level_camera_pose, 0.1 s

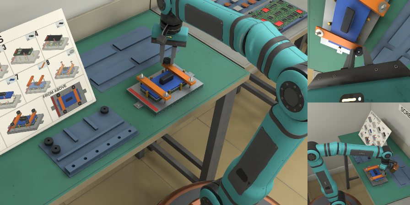R 103 922 1199, 0 100 0, -99 0 13, 23. Camera 984, 4 68 73, 100 -6 0
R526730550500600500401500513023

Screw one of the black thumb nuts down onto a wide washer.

R526730550500600500424500565018
